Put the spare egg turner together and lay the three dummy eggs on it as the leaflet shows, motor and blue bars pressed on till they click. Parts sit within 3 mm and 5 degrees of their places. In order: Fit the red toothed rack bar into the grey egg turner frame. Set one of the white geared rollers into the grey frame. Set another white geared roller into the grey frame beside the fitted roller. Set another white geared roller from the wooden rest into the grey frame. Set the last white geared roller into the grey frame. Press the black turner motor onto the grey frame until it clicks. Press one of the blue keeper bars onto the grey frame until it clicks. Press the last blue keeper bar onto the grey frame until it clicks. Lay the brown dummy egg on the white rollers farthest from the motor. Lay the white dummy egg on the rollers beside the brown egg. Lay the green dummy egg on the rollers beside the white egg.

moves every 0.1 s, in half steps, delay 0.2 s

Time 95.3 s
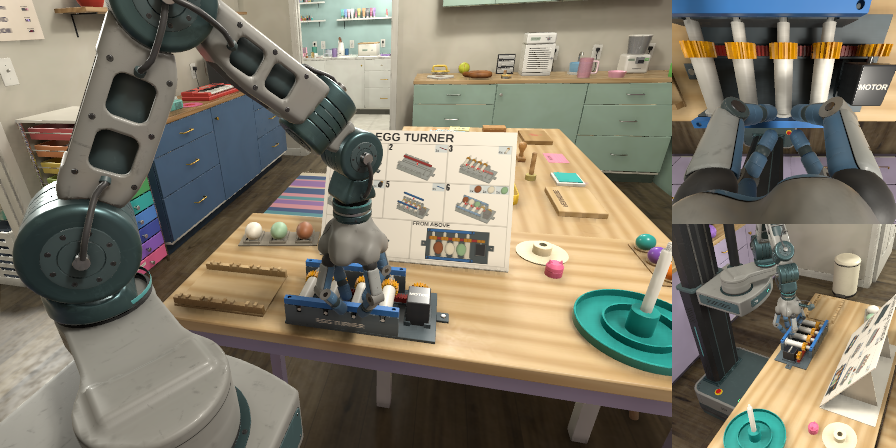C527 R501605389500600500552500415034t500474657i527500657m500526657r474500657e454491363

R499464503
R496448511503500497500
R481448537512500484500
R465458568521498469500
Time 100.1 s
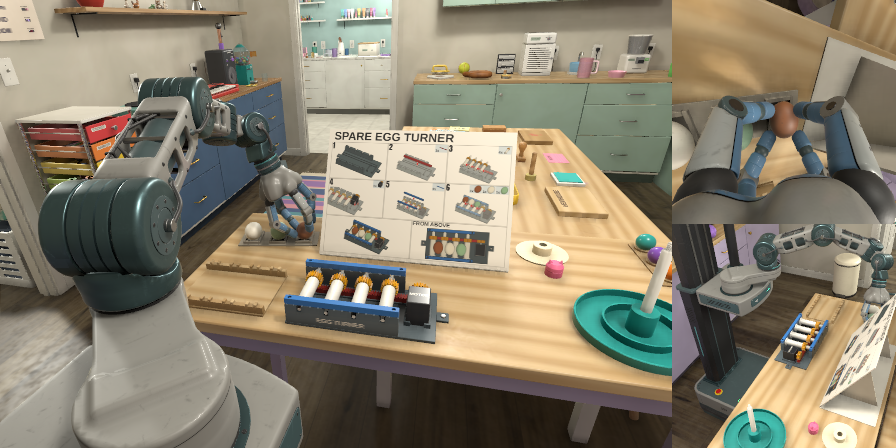C527 R471611476539592498561473426041t500470658i530500658m500530658r470500658e433527415

R500492500
R500478500
R500460500
R501442487499500503500r510500496
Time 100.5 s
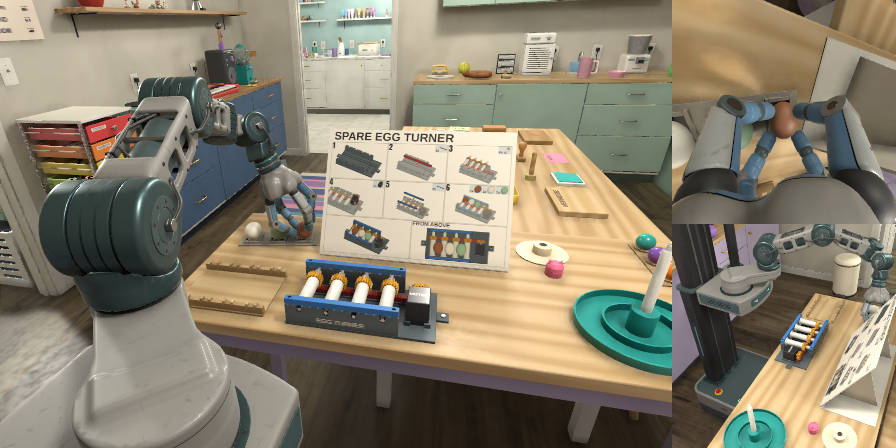C527 R471610476539592498561472426039t500470657i529500657m500529657r471500657e433526415

R501426462501500508500
R501428434502500514500
R502448405508500523500e511400397
R506472390514502527500
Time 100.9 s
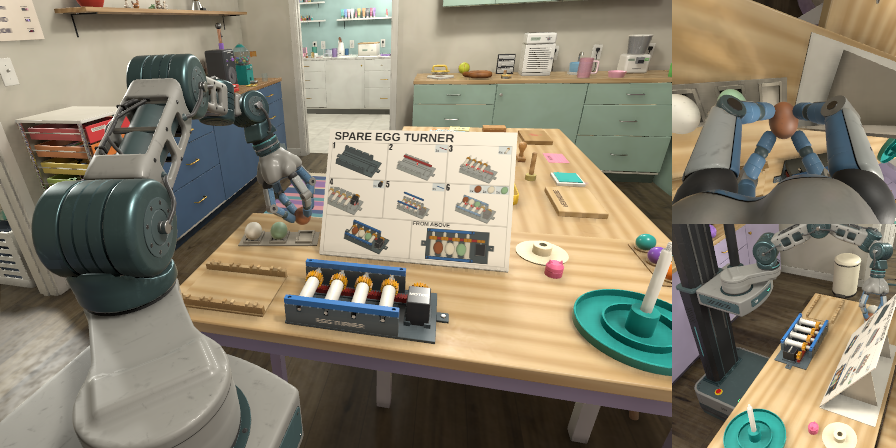C527 R471597471535594499562476426039t500470657i529500657m500529657r471500657e433518410

R516484388526504524500
R524486395534506518500
R534486400539508509500
R541486394532512503500
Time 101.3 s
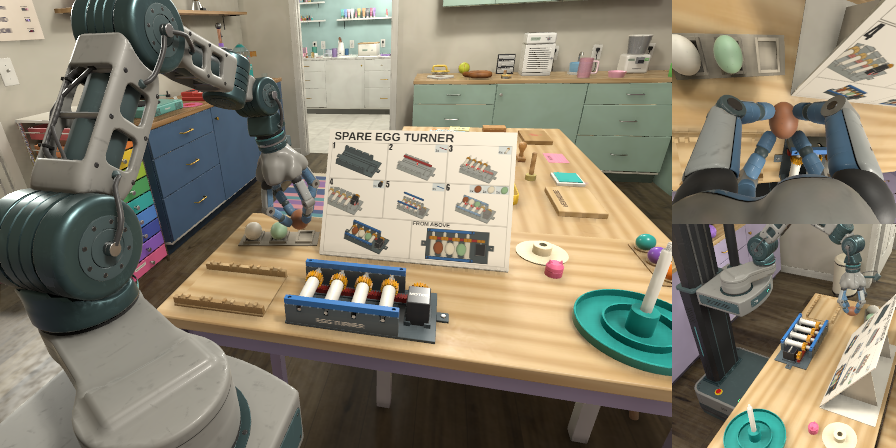C527 R473591449520597512564497423039t500470657i529500657m500529657r471500657e435498385

R540488382511516504500
R538492378483514512500
R536498384459510527500
R530506399452506534500
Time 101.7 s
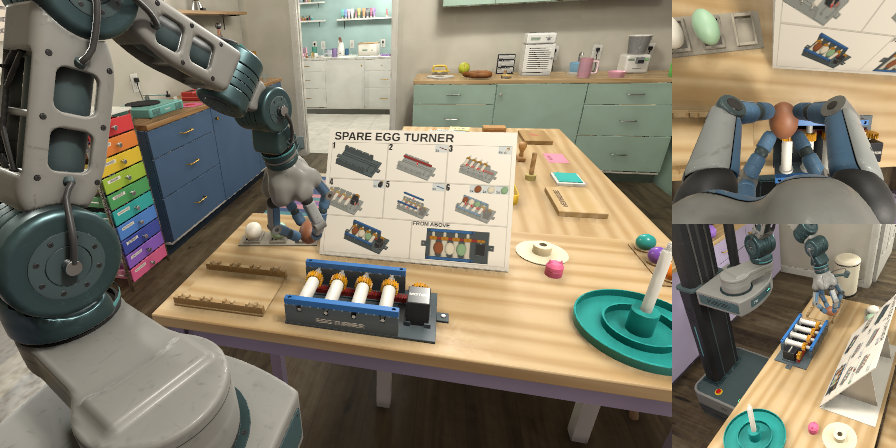C527 R480588426518595526556512418039t500470657i529500657m500529657r471500657e434488362

R523520424467504525500
R513530450483502512500
R505528476
R502518495496500502500
